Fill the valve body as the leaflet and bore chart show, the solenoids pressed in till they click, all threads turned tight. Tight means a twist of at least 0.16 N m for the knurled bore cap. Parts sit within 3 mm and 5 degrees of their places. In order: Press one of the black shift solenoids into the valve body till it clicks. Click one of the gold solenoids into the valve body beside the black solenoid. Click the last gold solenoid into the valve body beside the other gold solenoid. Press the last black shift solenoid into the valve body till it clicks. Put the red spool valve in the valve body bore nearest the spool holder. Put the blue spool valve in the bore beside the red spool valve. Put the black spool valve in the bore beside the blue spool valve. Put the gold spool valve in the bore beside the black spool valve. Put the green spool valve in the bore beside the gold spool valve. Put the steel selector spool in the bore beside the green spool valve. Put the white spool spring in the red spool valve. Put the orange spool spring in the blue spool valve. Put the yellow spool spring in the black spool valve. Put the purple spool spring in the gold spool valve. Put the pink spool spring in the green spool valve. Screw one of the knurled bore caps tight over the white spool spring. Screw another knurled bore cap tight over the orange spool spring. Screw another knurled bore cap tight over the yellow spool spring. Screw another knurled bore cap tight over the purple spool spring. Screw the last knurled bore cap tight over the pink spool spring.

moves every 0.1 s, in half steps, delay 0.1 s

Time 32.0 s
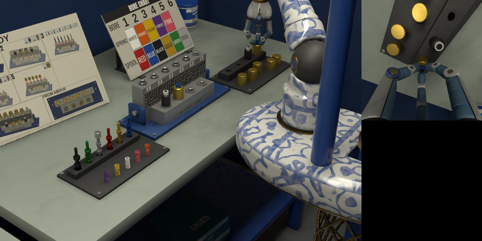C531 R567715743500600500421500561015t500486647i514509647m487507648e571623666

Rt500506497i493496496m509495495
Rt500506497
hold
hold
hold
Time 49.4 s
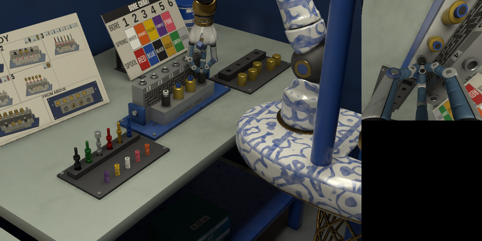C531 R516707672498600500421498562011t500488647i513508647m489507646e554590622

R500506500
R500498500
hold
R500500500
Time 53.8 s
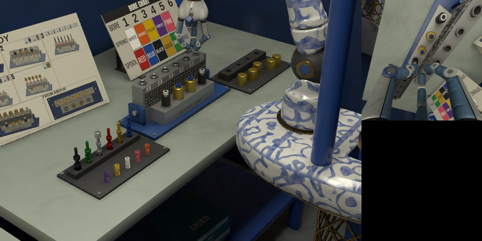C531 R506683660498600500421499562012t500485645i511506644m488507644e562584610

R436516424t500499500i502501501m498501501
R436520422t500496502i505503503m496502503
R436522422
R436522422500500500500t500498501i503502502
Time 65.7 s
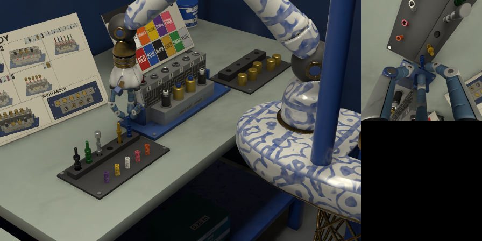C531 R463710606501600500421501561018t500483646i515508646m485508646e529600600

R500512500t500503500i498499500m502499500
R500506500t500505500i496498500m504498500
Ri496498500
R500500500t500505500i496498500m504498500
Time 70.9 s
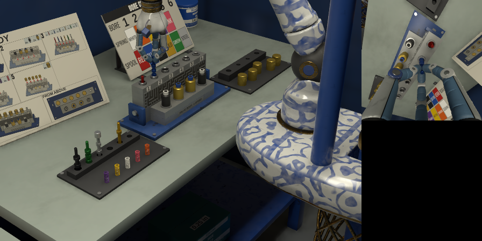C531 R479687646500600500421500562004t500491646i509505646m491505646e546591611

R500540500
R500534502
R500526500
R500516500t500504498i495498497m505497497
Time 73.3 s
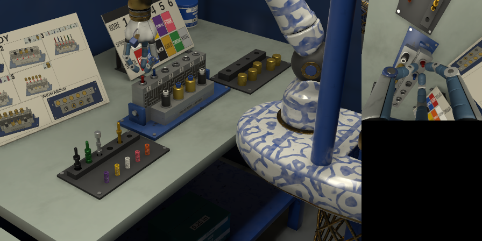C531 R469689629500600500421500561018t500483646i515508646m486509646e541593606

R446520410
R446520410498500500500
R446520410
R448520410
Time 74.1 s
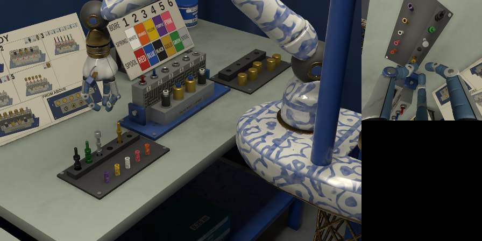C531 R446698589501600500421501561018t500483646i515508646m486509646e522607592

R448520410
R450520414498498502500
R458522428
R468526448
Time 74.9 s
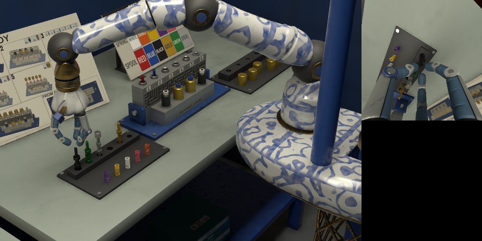C531 R433706567501600499421501561018t500483646i515508646m486509646e511625582

R500500500
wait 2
R500510502
R500522502
R500526500
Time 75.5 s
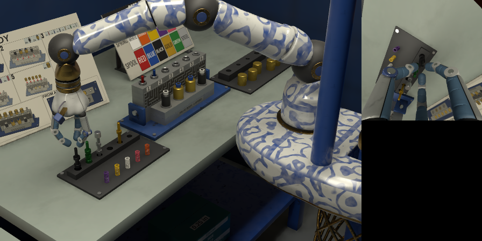C531 R433708567500600499421501561018t500483646i515508646m486509646e510625582

R500524500
R500518500502500500500
R500512500t500502500i498499500m501499500
R500506500t500504500i496498500m503498500
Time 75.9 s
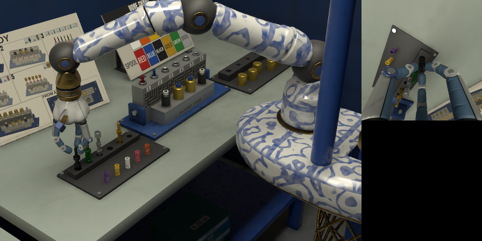C531 R433713567501600500421501561018t500483646i515508646m486509646e509627581

hold
Rt500504500i496498500m503498500
Rt500504500i496498500m503498500
Rt500504500i496498500m503498500
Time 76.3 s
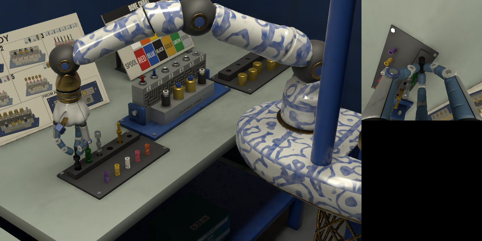C531 R433714567501600500421501561010t500487646i511506646m488507646e509627581

Rt500504500i496498500m504498500
Rt500501500i499499499m501499499
Rt500503498i495497497m505497497
R502498500t500505497i492496495m507495495
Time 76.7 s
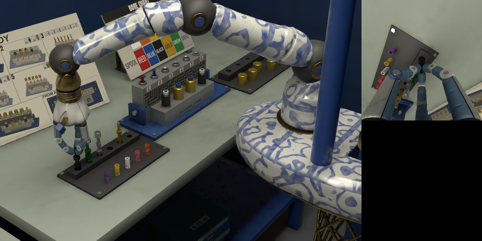C531 R433713567501600500421501561006t500490647i509505647m490506647e509627581

R502484500m507496496
R500464500
R500448500
R500440500
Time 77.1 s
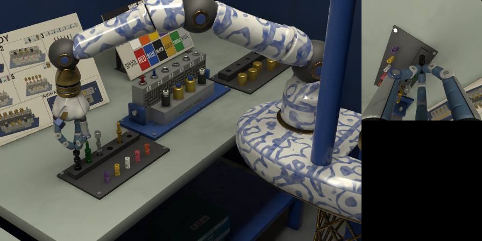C531 R433707567501600500421501561004t500490646i508504646m491505646e511624582

R502436504
R506434508
R514438520500502498500
R522440532
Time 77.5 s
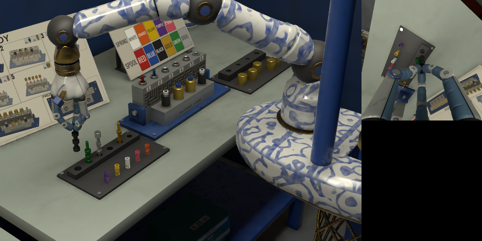C531 R434693569501600500421501561004t500490646i508504646m491505646e514619583

R530446546
R536454558
R542464568
R546470574
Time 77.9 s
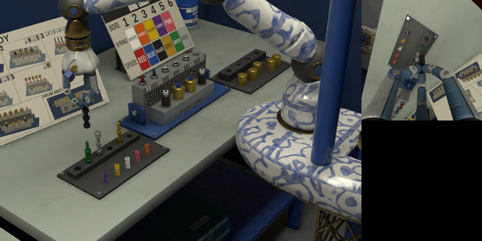C531 R442682581501600500421501561004t500490646i508504646m491505646e522607589

R548476578
R550482580
R552486584
R554486586
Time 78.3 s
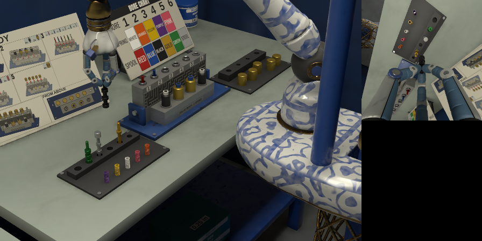C531 R451678597500600500421501561004t500490646i508504646m491505646e530599595

R554486586
R552486586
R552486584
R554486584
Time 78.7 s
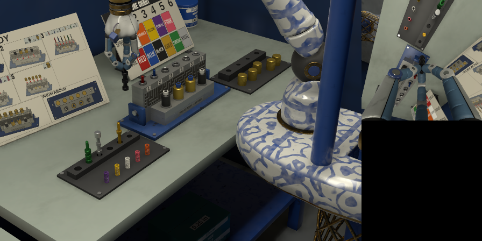C531 R464675618500600500421501561004t500490646i508504646m491505646e542591602

R554486586500500500500
R554486588
R552488584
R552488584
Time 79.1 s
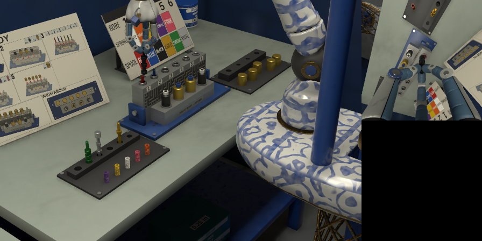C531 R475672635500600499421500561004t500490646i508504646m491505646e548589606

R552494584
R550502580
R536516560
R524530540
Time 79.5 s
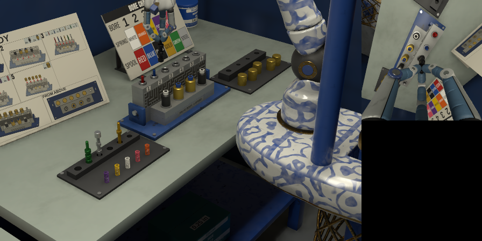C531 R486673654500600499421500561004t500490646i508504646m491505646e552588612

R512528520t500505497i494496497
R504518506
R500510498
hold
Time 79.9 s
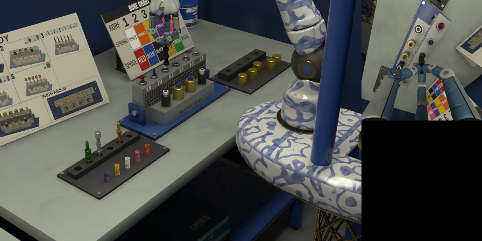C531 R488678657500600499421501561004t500491646i508504646m491506646e552588613

R500500500
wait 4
R500502500
R498506500
R496508502
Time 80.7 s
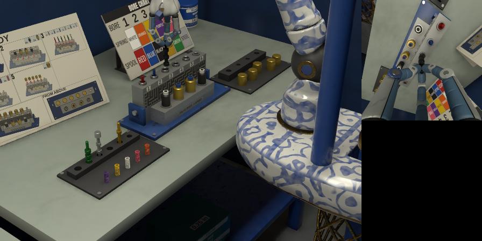C531 R488678657500600500421500561004t500491646i508504646m491506646e551588613

R498508502498500502500
R500508500
R500508500
R500508500
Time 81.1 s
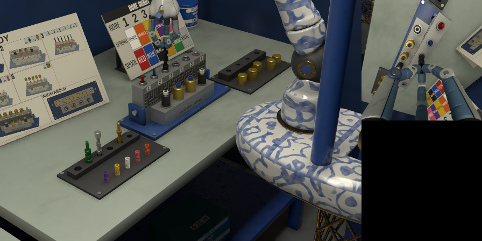C531 R487680657500600499421500561004t500491646i508504646m491506646e551589614

R500508500
R500508500
R500508500
R500506500
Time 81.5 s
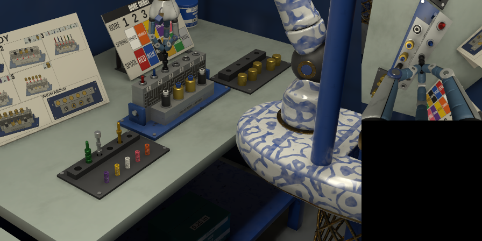C531 R487682657499600499421500561004t500491646i508504646m491506646e550589614

hold
Ri493497496m506496497
hold
R500500500
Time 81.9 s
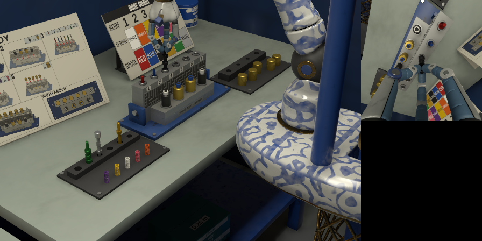C531 R487683657499600499421500561004t500491646i508504646m491506646e550589614

R500508500
R500522500
R500534500
R500540500
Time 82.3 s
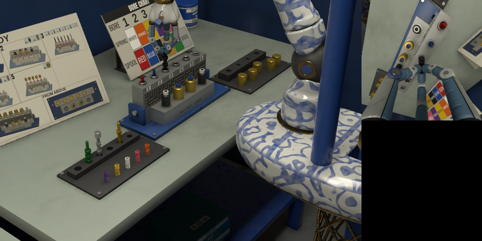C531 R487685657499600499421500561004t500491646i508504646m490505646e549590615

R500540500
R500538500e484510500
R500530500
R500520500
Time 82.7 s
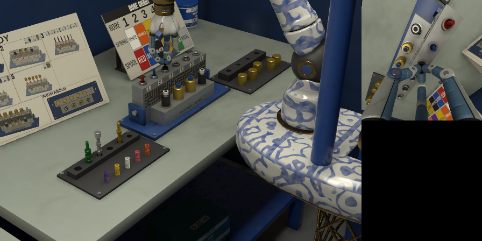C531 R487695657500600499421501561004t500490646i508504646m491505646e545592616

R500510502t500502499i497498498m503498498
Rt500501500i499500500m501500500
Rt500499500i501501500m499501500
R500502500t500498500i501501500m498501500
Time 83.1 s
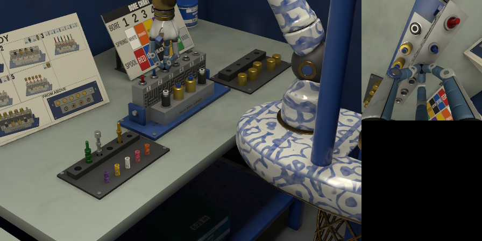C531 R487697657499600499421500561006t500489646i509505646m490506646e545593616

Rt500498500i502501500m498501500
Rt500498500i502501500m497501500
Ri502501500m498501500
Rt500498500i502502500
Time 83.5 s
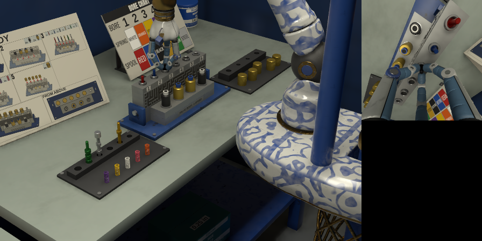C531 R487697657499600499421500561010t500487646i511506646m488507646e545593616

Ri502502500
Rt500498500
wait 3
R500480500t500498500i502501500m498501500
R500462496
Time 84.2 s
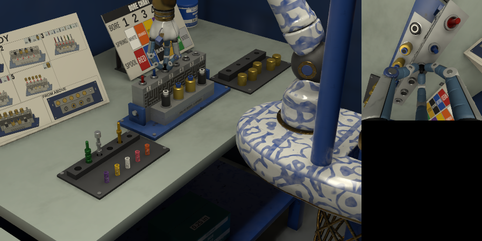C531 R487697657500600499421500561014t500485646i513508646m487507646e545592616

R492458480
R478466458500500498500
R466482434
R456496416
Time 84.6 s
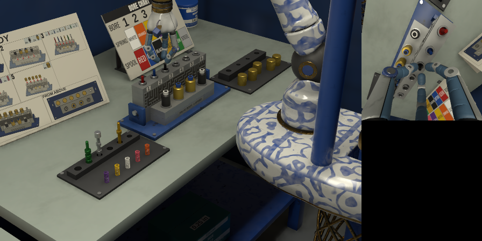C531 R484689650500600499421501561018t500483646i515509646m485508646e547590611

R452504410
R450506408500500500500
R451506406
R451508406500500500500
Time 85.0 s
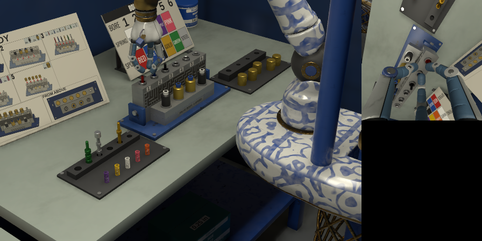C531 R473689630501600500421501561018t500483646i515509646m485508646e542592605

R451512406
R452518408
R454532412500500500500
R458546420
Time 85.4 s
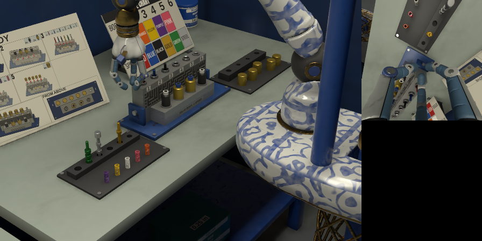C531 R464692612501600500421501561018t500483646i515509646m485508646e537594600

R470554444
R484554472
R494540490
R500524498
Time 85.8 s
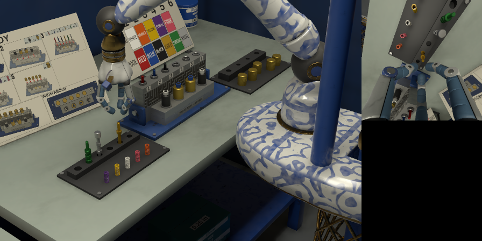C531 R457705599502600500421501562018t500483646i515509646m485508646e527602595

R502510500
hold
hold
R500500502
hold
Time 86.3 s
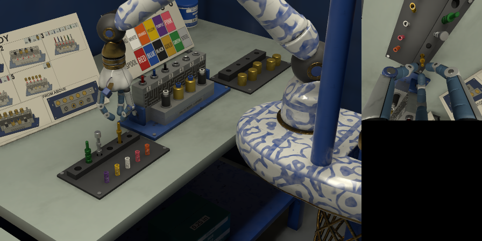C531 R457707599501600500421501561018t500483646i515509646m485508646e527602595

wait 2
R500510500
R500520500
R500524502
R500524502
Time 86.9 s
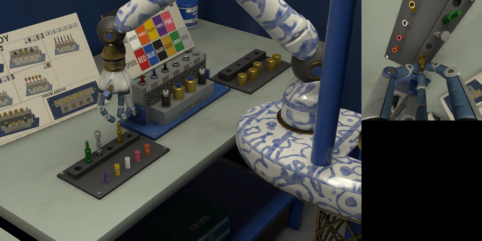C531 R457709599501600500421501561018t500483646i515509646m485508646e526603595

R500518500
R500512500t500502500i498499500m502499500
R500506500498500500500t500504500i496498500m504498500
R500502500t500504500
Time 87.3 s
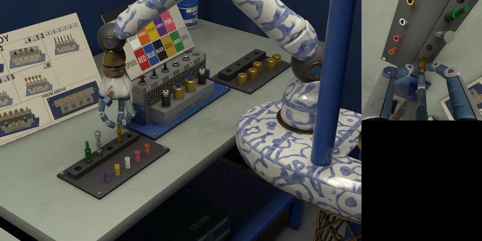C531 R457713599501600500421501561017t500484646i514508646m486508646e524605596

Rt500504500i496498500m504498500
Rt500504500i496497500m504498500
R500500500t500504500i496497500m504498500
Rt500504500i496497500m504498500
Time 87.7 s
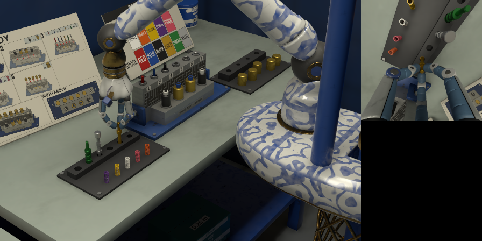C531 R457714599501600499421502561007t500489646i510506647m490505646e524605596

Rt500501500i498499499m502499499
Rt500504497i494496495m506497496
R500498500t500505496i492495494m507496495
R502482500
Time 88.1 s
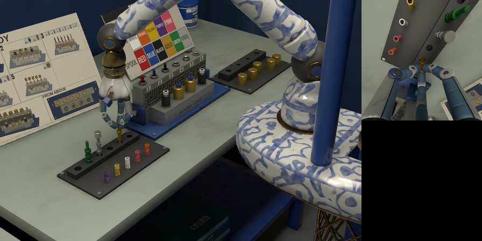C531 R457714599501600499421502561004t500490646i509505646m492505646e524605596

R502464500t500505498i493496497
R502448502
R504438506
R510434516
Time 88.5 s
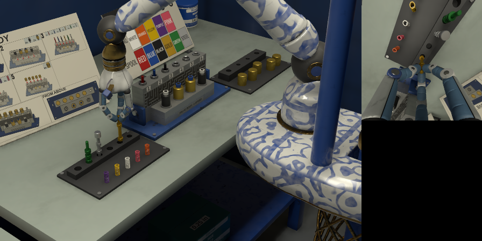C531 R457706599501600499421501561004t500490646i509505646m492504646e527602596

R516434528
R524440542
R530446552
R536450562
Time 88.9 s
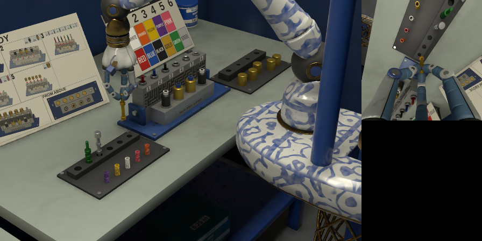C531 R461692605501600499421501561004t500490646i509505647m492504646e535596598

R540456570
R544462576
R548466580
R548468584
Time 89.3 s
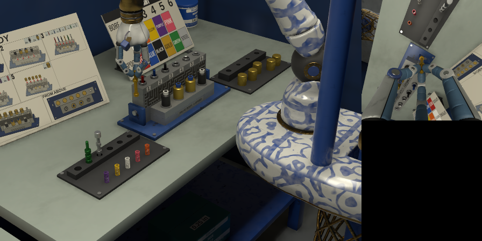C531 R471682622501600499421501561004t500490646i509505647m492504646e546590604

R548470586502500500500
R548472584
R550472586
R550472586
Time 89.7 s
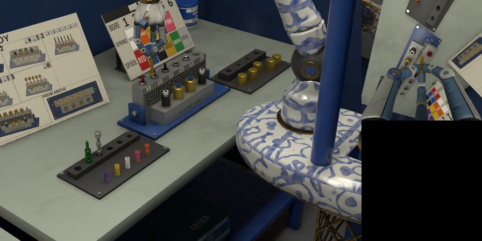C531 R481675641500600499421500561004t500490646i509505647m492504646e552587608

R550474586
R548486586
R544500580
R532520558m505496497
